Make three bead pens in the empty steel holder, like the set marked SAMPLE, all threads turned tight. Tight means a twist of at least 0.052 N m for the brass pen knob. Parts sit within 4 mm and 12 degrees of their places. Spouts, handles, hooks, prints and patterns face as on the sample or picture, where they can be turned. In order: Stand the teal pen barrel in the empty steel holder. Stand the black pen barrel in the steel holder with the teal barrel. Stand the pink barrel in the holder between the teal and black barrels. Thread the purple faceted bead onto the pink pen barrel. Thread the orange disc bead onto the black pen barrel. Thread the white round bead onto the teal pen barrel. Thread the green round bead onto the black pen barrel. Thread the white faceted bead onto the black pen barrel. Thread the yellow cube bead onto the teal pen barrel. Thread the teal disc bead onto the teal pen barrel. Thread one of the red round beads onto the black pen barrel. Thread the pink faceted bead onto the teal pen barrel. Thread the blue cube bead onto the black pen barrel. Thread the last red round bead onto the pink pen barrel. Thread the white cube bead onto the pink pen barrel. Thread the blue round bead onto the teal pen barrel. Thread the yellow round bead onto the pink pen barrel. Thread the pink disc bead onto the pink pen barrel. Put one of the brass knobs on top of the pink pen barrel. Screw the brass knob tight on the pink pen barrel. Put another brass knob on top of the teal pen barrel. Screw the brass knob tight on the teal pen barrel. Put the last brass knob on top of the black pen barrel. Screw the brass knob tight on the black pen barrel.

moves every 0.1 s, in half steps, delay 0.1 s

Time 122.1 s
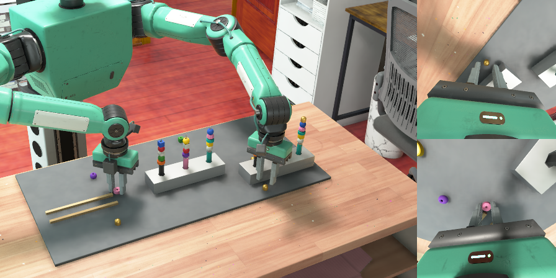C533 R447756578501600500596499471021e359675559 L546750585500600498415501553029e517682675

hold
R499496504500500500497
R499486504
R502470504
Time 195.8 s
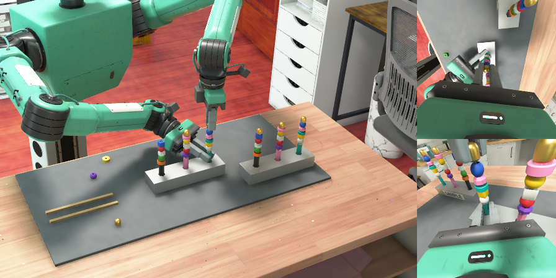C533 R510743603581529450447500415013e406694569 L507720604501600500511500401015e519648696

L497502501500610500500
L499502502500610500500
L498502503500610500500
L498502503500610500500e514528500
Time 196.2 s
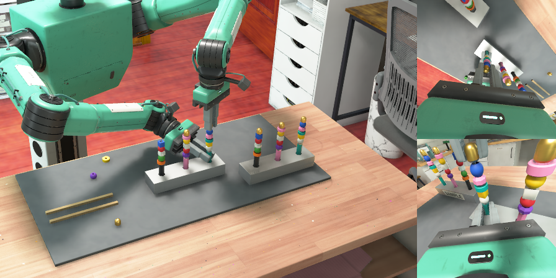C533 R510743603581529449447499415013e406693569 L507720604502600499435501424015e523654697

L498500503500610500500
L498500503500610500500
L499502502502610501500
L499502502502610501500e511528495
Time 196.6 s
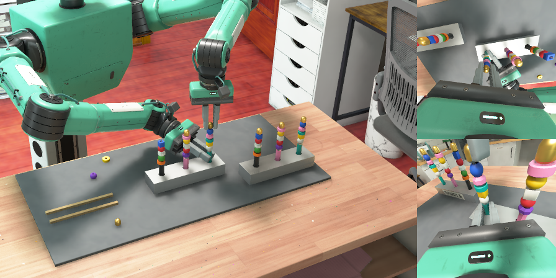C533 R510743604581530450447499415013e406693569 L507720604501600498400501496015e526660697

L498500503502610501500
L499500504500610500500
L501500503502610501500
L501500503502610501500e505522493
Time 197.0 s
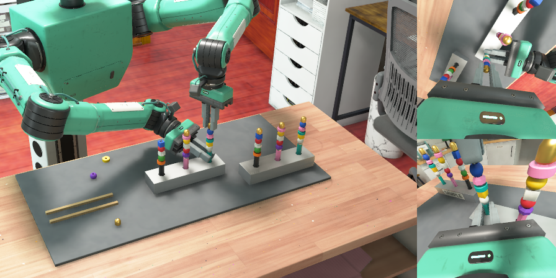C533 R510743603581531450447499415013e406693569 L507720604500600498429502570015e528665697

L501500503502610501500
L501500503502610501500
L501500503503610499500
L501500503501610498500
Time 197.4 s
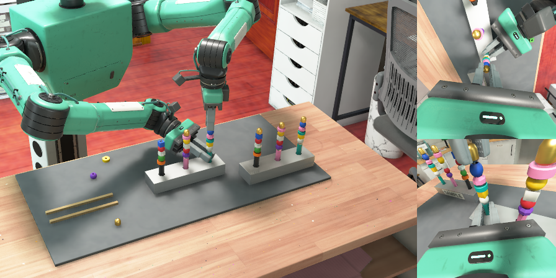C533 R510743603581532450447500415013e406693569 L506720604499600498503502600015e530669696

L501500503501610498500e501518491
L502500501503610499500
L502500501503610499500
L500500500501606498500e498512492
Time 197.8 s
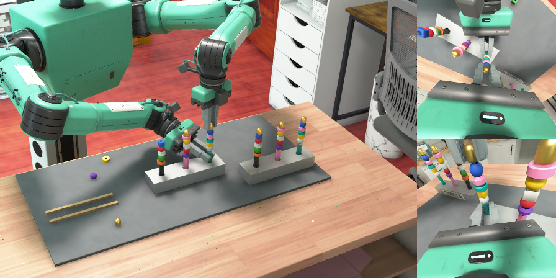C533 R510743603581532450447501415013e406693568 L507720604499600500575501566015e530673695

L500500500501594498500
L500500500501574498500
L500500500500542500500
hold
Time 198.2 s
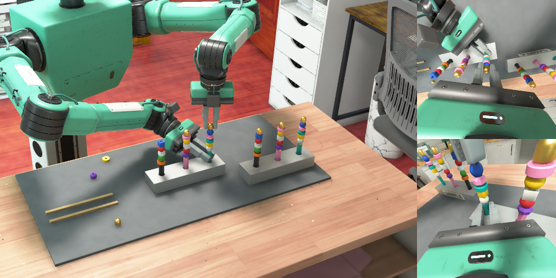C533 R510743603581531450447501415013e406693568 L507720604499600501600501503015e531675695

hold
hold
L498500499501470498510
L498500499501440498508
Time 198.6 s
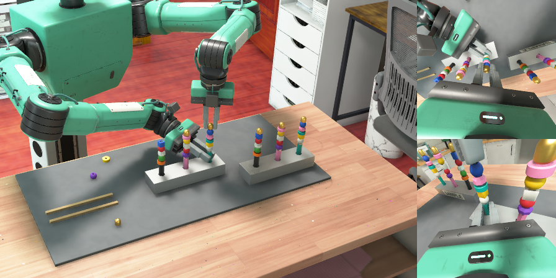C533 R510743603581531450447501415013e406693568 L507720604499600500600501497015e531675695

L496498499500414500500
L496496502498398499500e496484502
L498496503498392499500
L497496501500390500500
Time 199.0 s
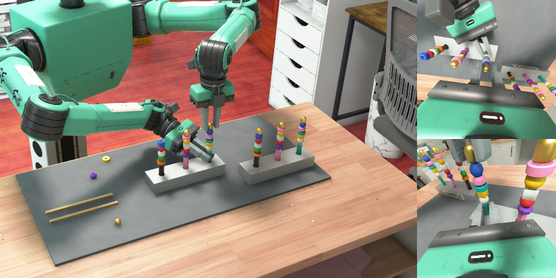C533 R510743603581530450447501415013e406693568 L507720604499600500585501553023e530673695

L497498501499388502500
L497498501499390502500e496484502
L499498502499390502500
L499496502500390500500
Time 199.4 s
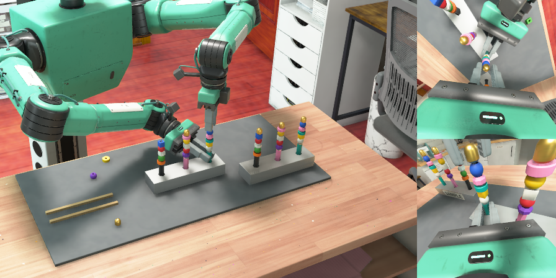C533 R510743603581530450447501415013e406693568 L507720604499600499520501598023e530670696

L497498501500390500500
L497498501500390500500e492482497
L499498502500390500500
L499498502498390499500
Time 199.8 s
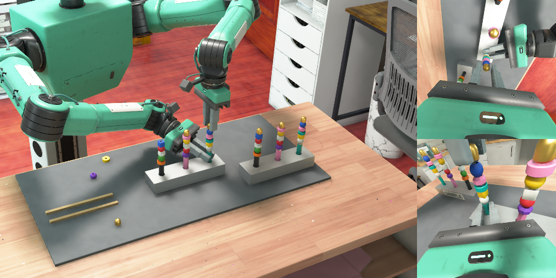C533 R510743603581530450447501415013e406693568 L507720604499600499442501581023e529666697

L499500502500390500500e490480498
L498498499499390502500
L497498501500390500500
L499498502500390500500
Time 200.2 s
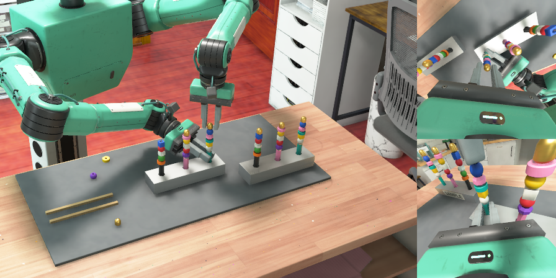C533 R510743603581530450447501415013e406693568 L507720604500600498401500512023e527661697

L499498502500388500500e485476497
L499498502498390499500
L496498502498390499500
L496498502500390500500
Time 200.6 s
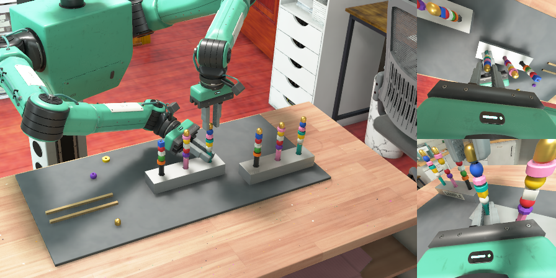C533 R510743603581530450447501415013e406693568 L507720604501600499423500436023e524655697

L499498502500390500500
L497498501500388500500e479474492
L496498502499390502500
L496496502500390500500
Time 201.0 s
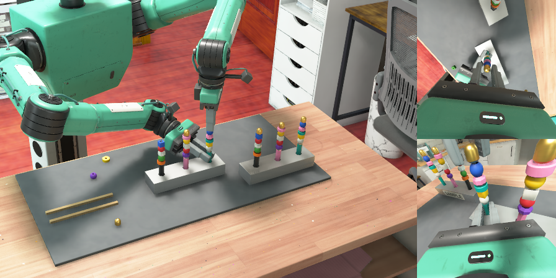C533 R510743603581530450447501415013e406693568 L507720604502600500495500400023e520650696

L499498502500390500500
L497498501500394500497
L497498501500408500500e477480491
L496498502500428500500
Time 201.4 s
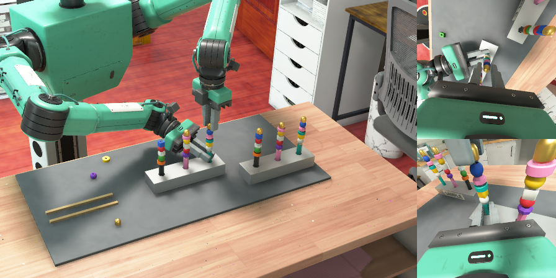C533 R510743603581530450447501415013e406693568 L507720604501600500569500428023e516644696

L499498502500460500500
L499500502500486500500
hold
L498498503500500500497
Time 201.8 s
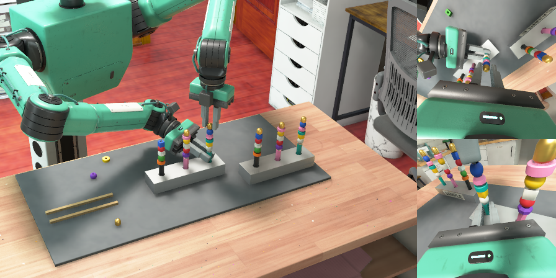C533 R510743603581530450447501415013e406693568 L507720604501600501590500456020e513641695

hold
L497498501500500500497
hold
hold
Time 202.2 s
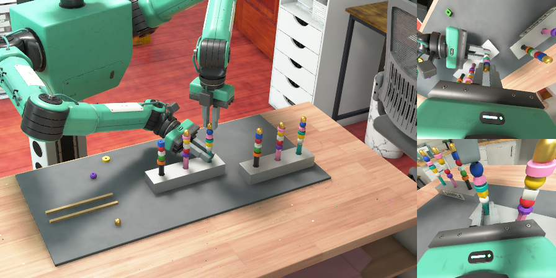C533 R510743603581530450447501415013e406693568 L507720604501600501590500456015e513641695

L497498501500502500497
hold
hold
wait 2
L499500502500528500500
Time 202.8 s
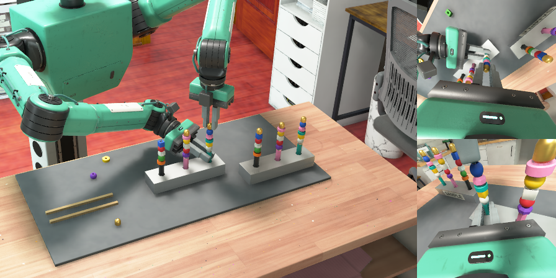C533 R510743603581530450447501415013e406694568 L507720604501600501589500455015e513641695

L499500502500558500500
L499500502500584500500
L499500502500602500500
L499502502500608500500
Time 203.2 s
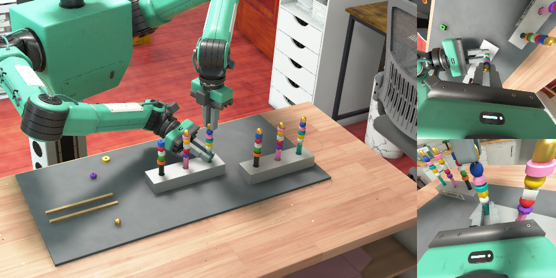C533 R510743603581530450447501415013e406694568 L507720604501600501566500425015e516644695

L499502502500610500500e522530500
L497502501500612500500
L496502502500610500500
L498502503500610500500
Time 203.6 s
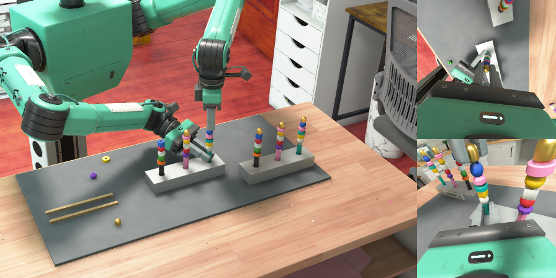C533 R510743603581530450447500415013e406693568 L507720604502600500491500400015e520650696

L499502502500610500500
L499502502500610500500e514530497
L499502502500610500500
L498502503500612500500
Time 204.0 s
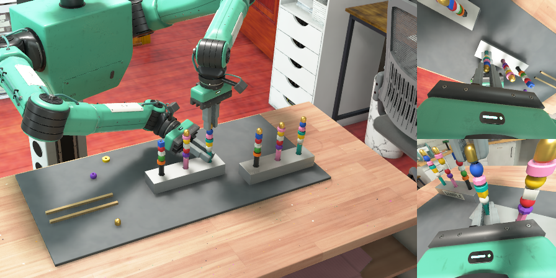C533 R510743603581530450447500415013e406693569 L507720604501600498421500438015e524656697

L499502504501610498500
L501502503501610498500
L501502503503610499500e507524493
L501502503502610501500
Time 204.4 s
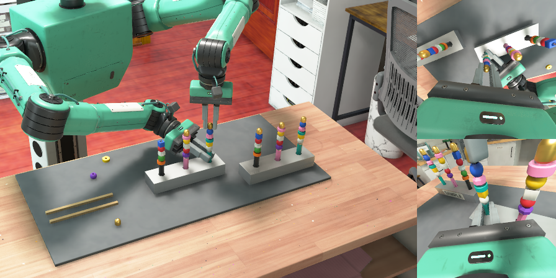C533 R510743603581530450447499415013e406693569 L507720604501600498401501516015e527662697

L501502503500610500500
L501502503501610498500
L501502503501608498500
L501502503501610498500e503518495
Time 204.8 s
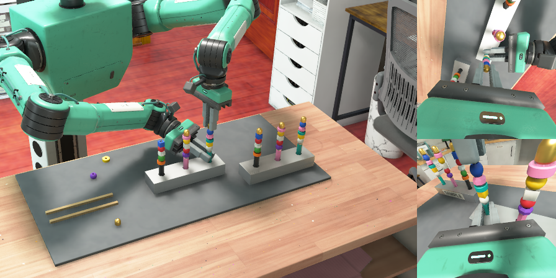C533 R510743603581531450447500415013e406693569 L506720604499600498445501583015e529666697

L501502503500610500500
L501502503500610500500
L502502501501610498500
L502502501501610498500
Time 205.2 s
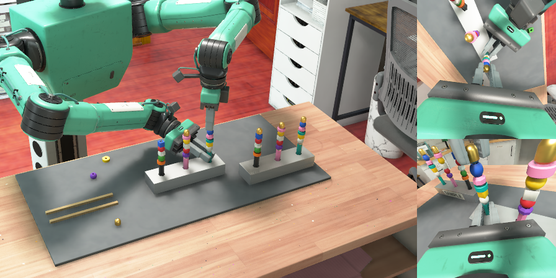C533 R510743603581531450447500415013e406693568 L506720604498600499523501597015e530670696

L500502500500610500500e500514493
L502502501500610500500
L500502500499606497500
L500502500499592497500
